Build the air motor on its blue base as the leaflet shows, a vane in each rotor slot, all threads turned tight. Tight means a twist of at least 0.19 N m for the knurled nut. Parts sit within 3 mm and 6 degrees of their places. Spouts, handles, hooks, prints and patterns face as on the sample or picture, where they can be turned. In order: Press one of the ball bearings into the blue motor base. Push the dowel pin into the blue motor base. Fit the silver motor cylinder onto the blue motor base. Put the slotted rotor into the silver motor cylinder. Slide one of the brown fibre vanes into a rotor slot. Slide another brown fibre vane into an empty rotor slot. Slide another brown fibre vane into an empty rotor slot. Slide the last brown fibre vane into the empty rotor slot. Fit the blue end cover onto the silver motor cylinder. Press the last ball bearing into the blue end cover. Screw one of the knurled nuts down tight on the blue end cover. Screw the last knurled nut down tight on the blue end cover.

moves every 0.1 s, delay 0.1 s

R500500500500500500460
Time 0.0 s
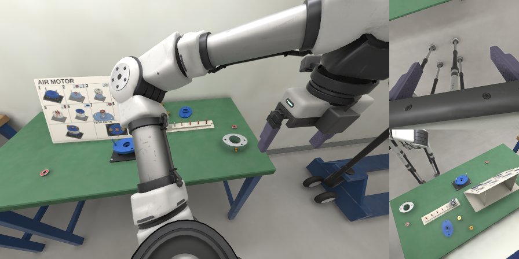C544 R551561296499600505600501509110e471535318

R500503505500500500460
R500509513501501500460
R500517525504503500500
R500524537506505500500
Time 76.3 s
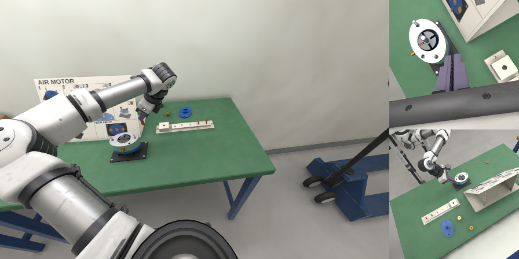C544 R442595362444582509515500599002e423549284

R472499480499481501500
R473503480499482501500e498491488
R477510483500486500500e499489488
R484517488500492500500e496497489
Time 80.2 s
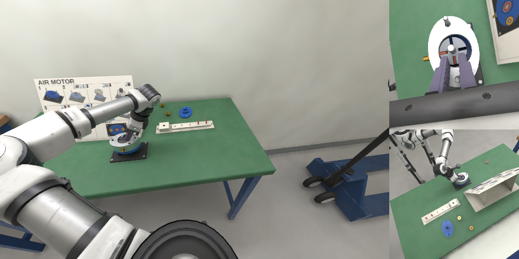C544 R428613353443582492487501599015e419552279

R513478509500507499500
R525482516500513499500
R531490520500517498500
R532497520500519498500
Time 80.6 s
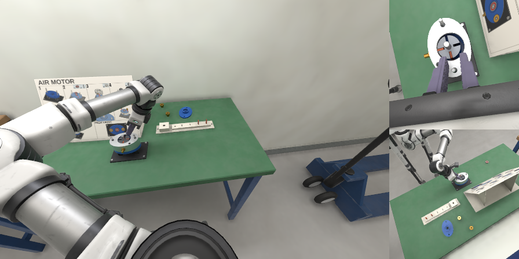C544 R435605357444583500500501600019e421548281

R531502520500519498500
R532503520500520498500
R532504520500520498500
R532505519499519498500
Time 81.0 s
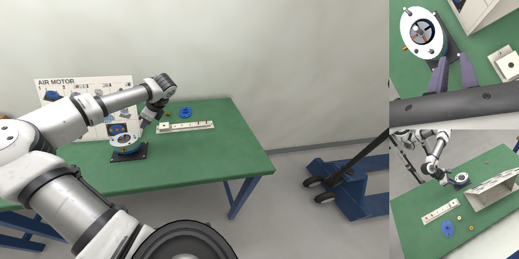C544 R449606366448584515529501596019e424549287

R532506519499519498500
R532507520499519498500
R532507519499519498500
R532507519499519498500
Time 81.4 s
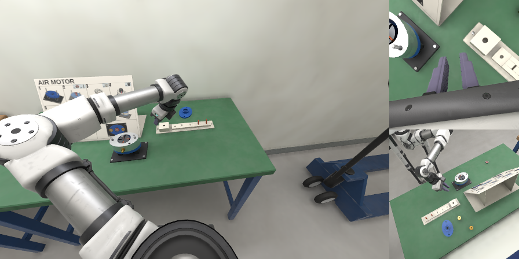C544 R463608374457586527554501584019e427552293

R532508519499519498500
R532509518499519498500
R532508518499519498500
R532508518498519498500
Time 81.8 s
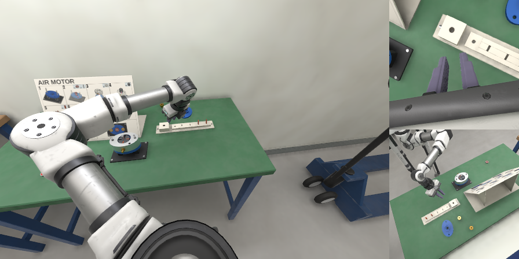C544 R476612381468588536575501566019e430555299

R532509518498519498500
R532510518499519499500
R532510517499519499500
R531510517498519499500
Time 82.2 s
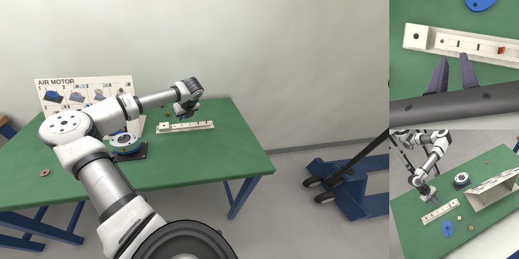C544 R488615388479589540589501546019e433558304

R529510516498518499500
R528511515498517499500
R524511513499513499500
R519509511500509500500
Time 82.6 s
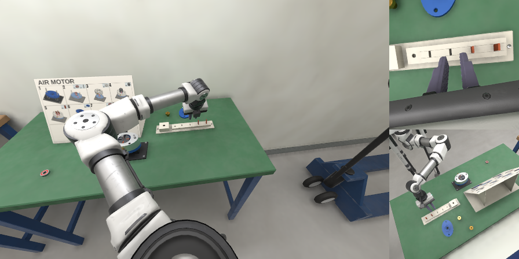C544 R503620395492591541598501518019e440564312

R512507508500504500500
R509505505
R505503503
hold
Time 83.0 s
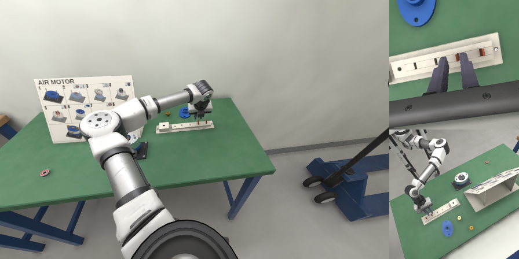C544 R508623398494591541599500513019e443566315

R501500501
hold
hold
hold
R499506502
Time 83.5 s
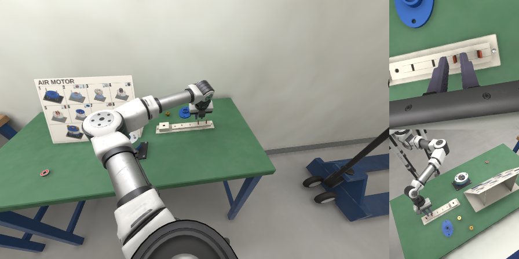C544 R508623399494591541599500513019e443566315

R498512504
R498512504
R499508504
R500504503
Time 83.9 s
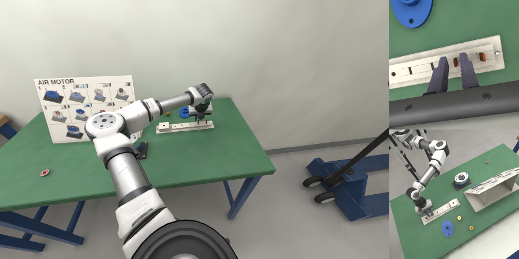C544 R508627400494591541599500513019e444568316

R500503501
hold
hold
hold
R500500500500500500481
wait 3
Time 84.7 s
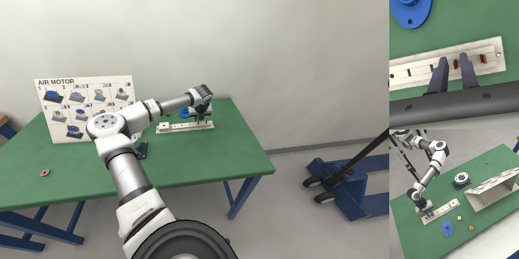C544 R508628400494591541599500513019e444568316

hold
hold
hold
hold
R499495500
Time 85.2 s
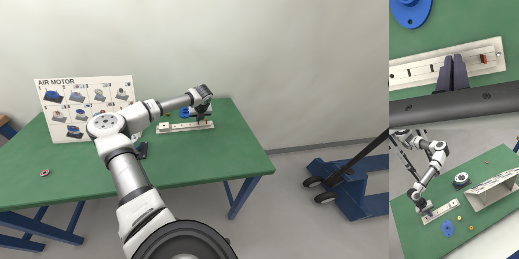C544 R508628400494591541599500513002e444568316

R499488500
R493481496500496500500
R482477491500490500500
R472477486500486500500
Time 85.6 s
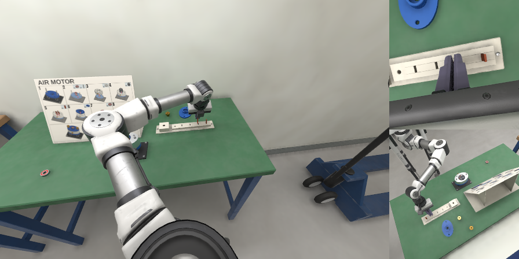C544 R504621399492591541598500519002e442564314

R467479483500483500500
R465482481500481500500
R464483480499480500500
R463485480499480500500
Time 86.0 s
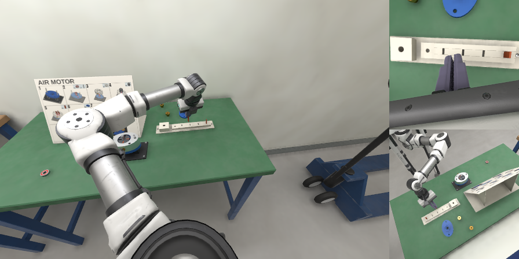C544 R489613391481591537590500545002e435558306

R463486480500480501500
R462487480500480501500e487492482
R462487479500480500500
R462489479499480500500
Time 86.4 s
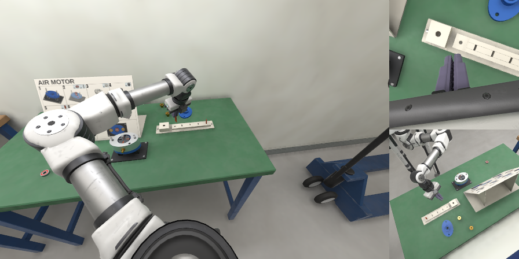C544 R473607383471591531573500569002e429554298

R463489479499480500500
R463489479500480500500
R462490478500480500500
R462491478499480500500
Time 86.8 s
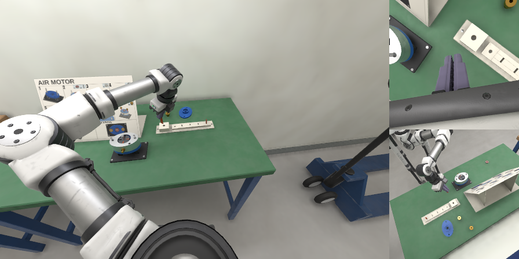C544 R457603374463591521550500587002e425551289

R463492479500480501500
R463492478500480501500
R462493478500480500500
R462494478500480500500
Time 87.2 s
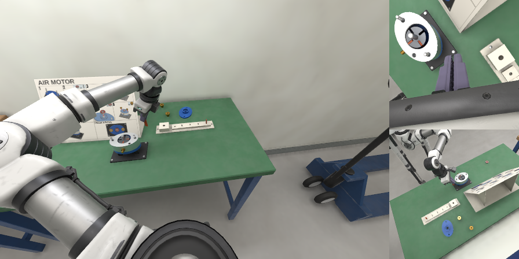C544 R441599365459591509522500598002e421548281

R463495478499480500500
R464497478499481500500
R464500478500482500500
R468506481500486500500
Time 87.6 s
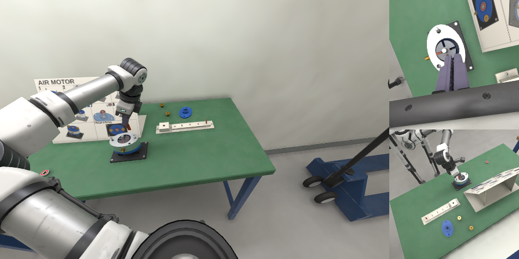C544 R426598356458591497494501600002e418547273

R475512486500492500500
R484515492
R493514496
R499510499
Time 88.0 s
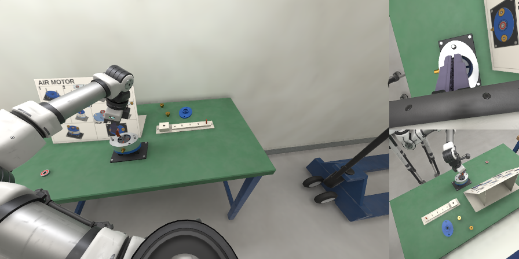C544 R418604352458591494487501599002e416550269

R501505500
R500502500
R500501500
hold
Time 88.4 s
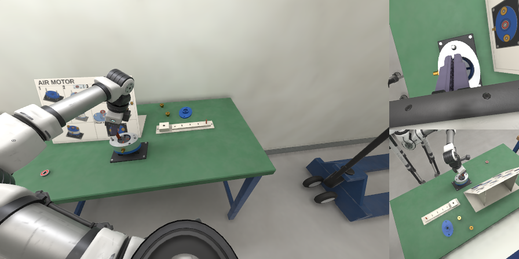C544 R418605352458591494487501599002e416550269

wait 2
R500501500
R500503500
R500505500
R500505500
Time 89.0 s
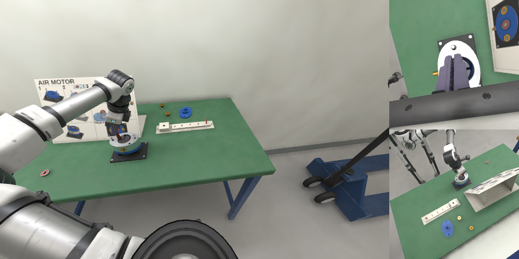C544 R418606352458591494487501599002e416551269

R500505500
R500506500e498507501
R500506500
R500506500
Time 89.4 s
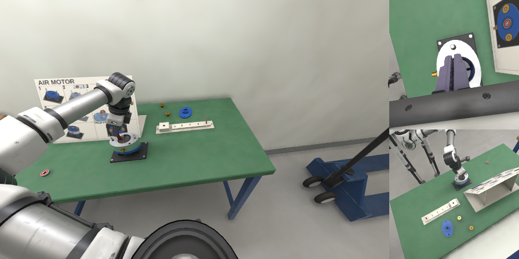C544 R418608352458591494487501599002e415553269

R500506500
R500506500
R500506500
R500506500
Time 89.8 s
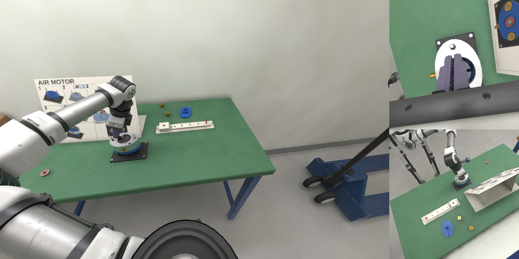C544 R418611352458591494487501599002e415554269

R500506500
R500506500
R500506500
R500505500
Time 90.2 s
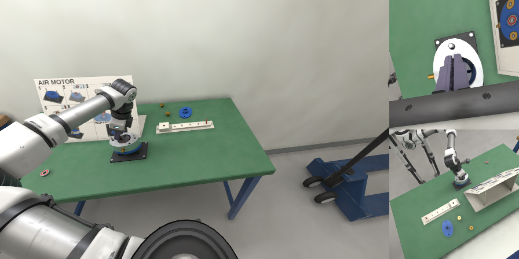C544 R418613352458591494487501599002e414555269

R500503500
hold
hold
R500500500500499500513
hold
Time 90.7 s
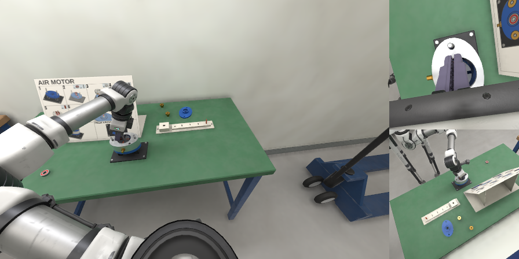C544 R418614352458591494487501599002e414556269

hold
hold
hold
hold
R500490500
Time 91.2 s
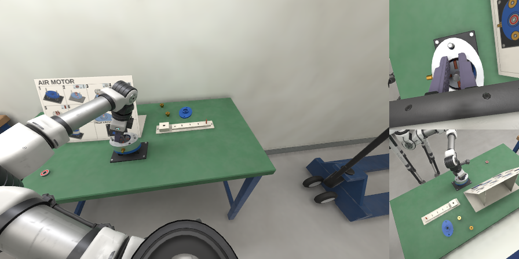C544 R418614352458591494486501599015e414556270

R503480501500501500504
R514474507500507501500
R527474515500513500500
R537482519500517500500
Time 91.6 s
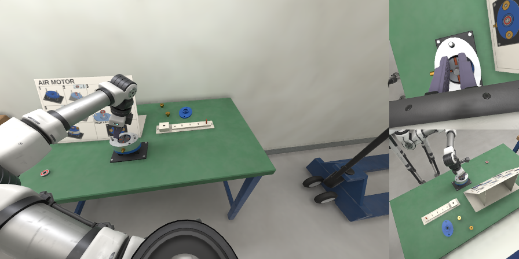C544 R422606354458590496493501600019e417551271

R540491521500519500500
R541498521500519500500
R541501521500519500500
R541503521500520500500
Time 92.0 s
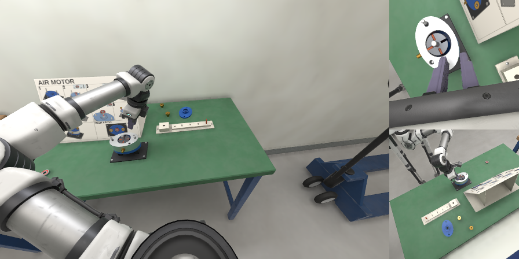C544 R439603362458591508520501598019e420549279

R541505521500520500500
R542506521500519500500
R542507521500519500500
R541508521500520500500
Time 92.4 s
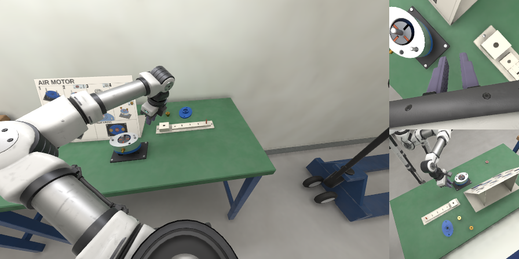C544 R457605371462590519547501588019e425551289

R541509521501520500500
R541509520501519499500
R542510520500519499500
R541510520500519500500
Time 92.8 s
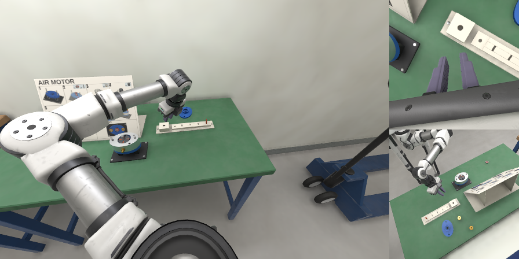C544 R474608379469591529570501571019e430554298

R541511520500520500500
R541511520501520500500
R541512520501519500500
R542512519500519500500
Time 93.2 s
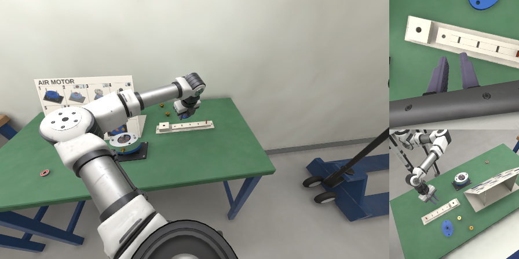C544 R492613387479590537588501548019e437557307

R541512519500519500500
R539513518500519499500
R536513518500517499500
R531512515501512500500
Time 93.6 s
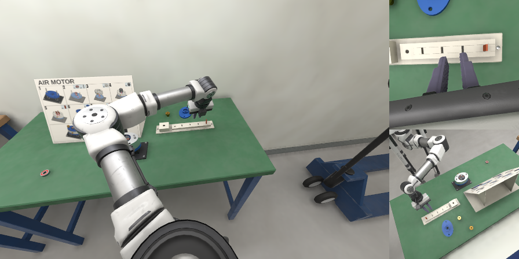C544 R509619395490591541597501523019e445562316

R525510512501508500500
R517508508
R509506505
R505503502
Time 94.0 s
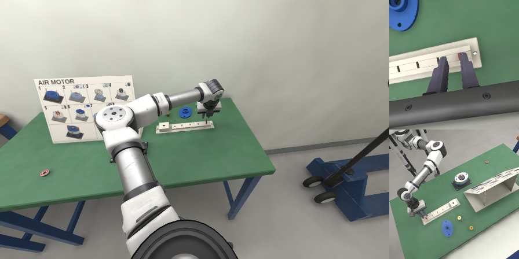C544 R518622399494591542599501513019e450565319

R503501501
R501500501
hold
hold
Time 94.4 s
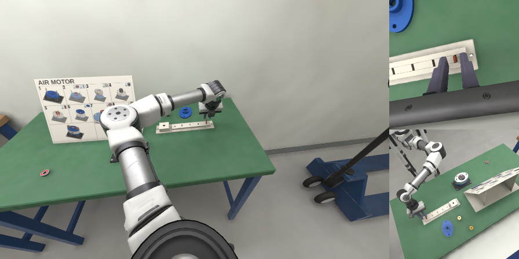C544 R519623400494590542599500513019e451565320

hold
R499506502
R499511505
R499511505
R500508503499500500500
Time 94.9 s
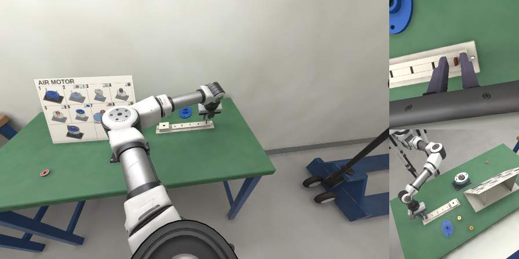C544 R519626402494590542599500513019e452567321

R500505501
R500503501
hold
hold
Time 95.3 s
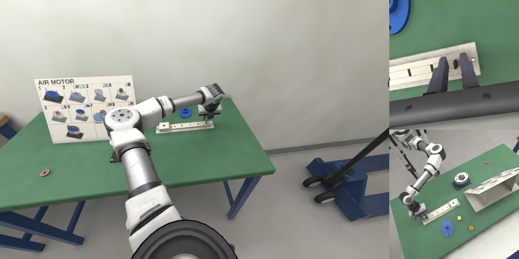C544 R519628402494591541599500513019e452568321

hold
R500500500500500500480
hold
hold
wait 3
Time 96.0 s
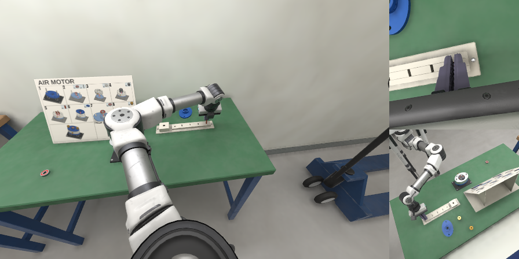C544 R519628402494591541599500513003e452568321

R499496500
R499489499
R491481496
R479476491
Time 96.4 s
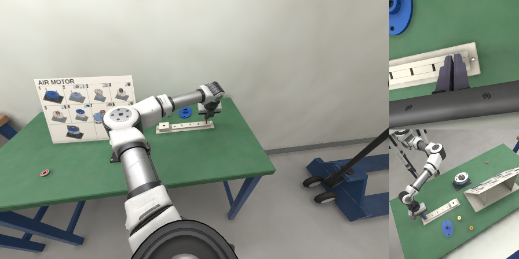C544 R518624401494591541599501513002e451566320

R467475485
R458478480e466492472
R453481478
R451483477
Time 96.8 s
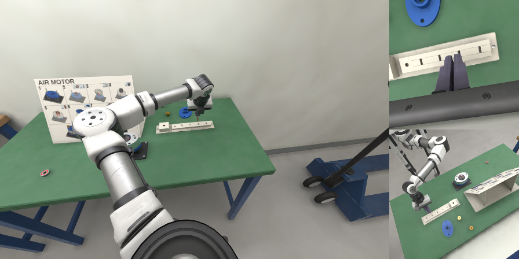C544 R501614394494591542599500513002e437561309

R451485477
R451487477
R450487477
R450488476
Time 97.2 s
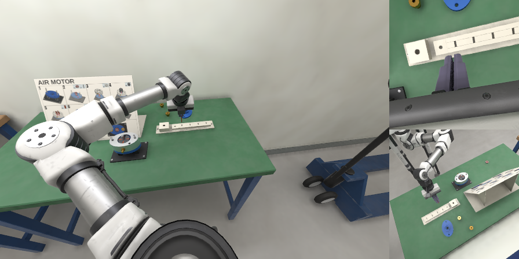C544 R483609386494591542599500513002e427560296

R450489476
R450490477
R450491477
R450491477
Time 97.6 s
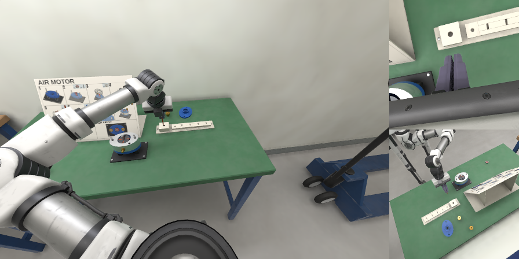C544 R459603375494591542599500513002e415560274

R449492476
R449492476
R450494477
R453496478
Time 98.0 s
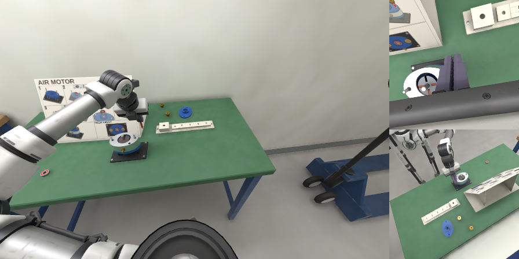C544 R437600365494591542599500513002e410562257

R460500481
R470506486
R482510492
R492512497
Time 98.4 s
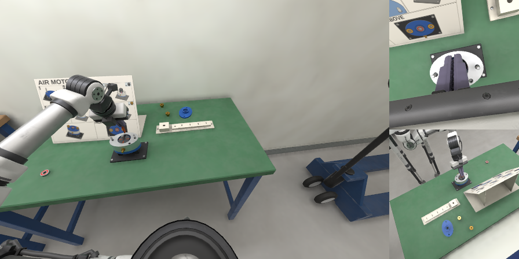C544 R424602359495591542599500513002e408565248

R498509499
R501505500
R501502500
hold
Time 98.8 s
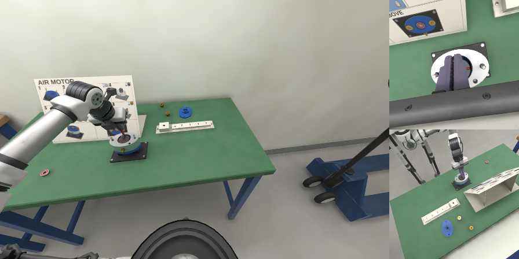C544 R424604359494591542599500513002e408567247

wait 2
R500501500
R500503500
R500505500
R500506500
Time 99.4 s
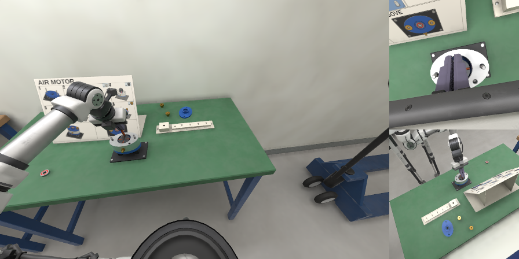C544 R424605359494591542599500513002e408567247

R500506500
R500506500
R500506500
R500506500
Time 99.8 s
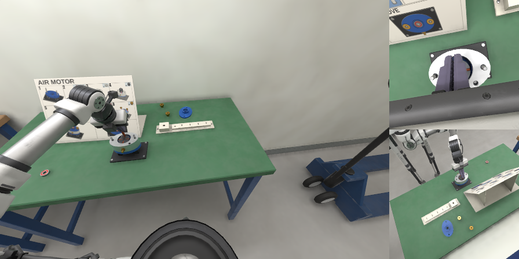C544 R424608359494591542599500513002e408568247

R500505500
R500505500
R500506500
R500507500
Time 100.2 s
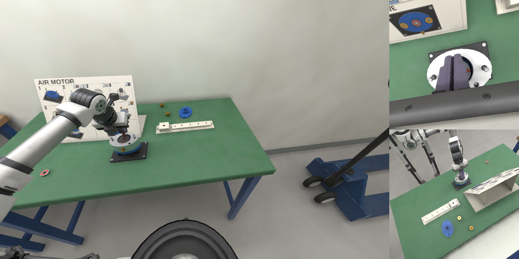C544 R424610359494591542599500513002e408570247

R500506500
R500506500
R500506500
R500505500
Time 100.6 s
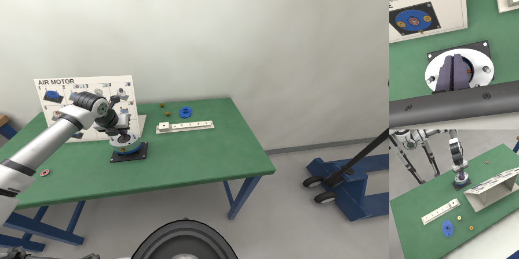C544 R424613359494591542599500513002e408571247

hold
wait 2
R500500500500500500513
hold
hold
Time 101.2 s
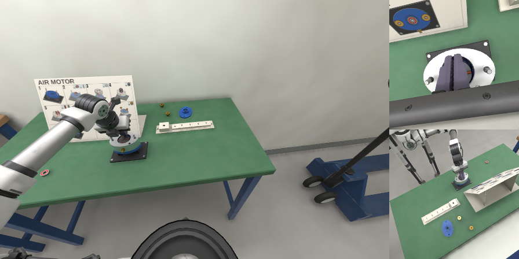C544 R424614359495591542599500513002e408571247

hold
hold
hold
hold
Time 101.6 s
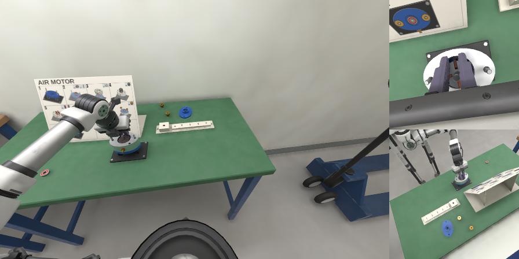C544 R424614359495591542599500513015e408571247

hold
R500491500
R502482503500501500540
R514484517501505500540e501498518
R526493531502510500540e502502531
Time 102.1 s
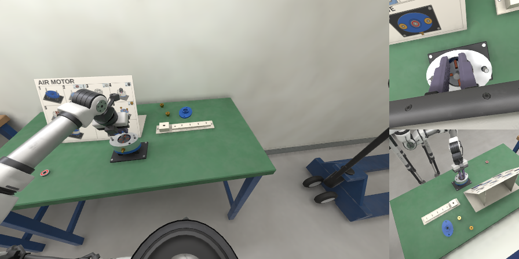C544 R426609362496590542599500510015e408570250

R533501540503513500540e503507536
R535505542504515500540e505508538
R535508542504516500527
R535510542504517500500
